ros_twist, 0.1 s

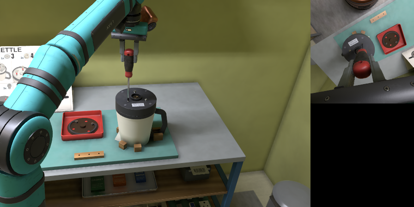R 379 -473 388, 0 -1 -100, 63 78 0, 31. Base. Camera -412 10 811, 67 -51 -54, -57 -82 7

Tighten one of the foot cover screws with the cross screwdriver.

twist: {linear: {x: -0.001, y: 0.000, z: 0.000}, angular: {x: -0.01, y: -0.08, z: -2.03}}
gripper: {position: 0.022}
cmd_vel: {linear: {x: 0.000, y: 0.000}, angular: {z: 0.00}}
